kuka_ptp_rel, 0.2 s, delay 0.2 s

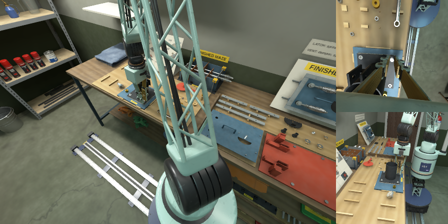R joints 33 31 126 0 23 151, 533 -327 57, 0 0 -100, 7 100 0, 19. Torso joints 105. Base. Camera 24 144 678, 37 -56 -74, -83 -55 0

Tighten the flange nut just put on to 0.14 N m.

PTP_REL {A1 0.00, A2 0.00, A3 0.00, A4 0.01, A5 0.00, A6 -17.64}
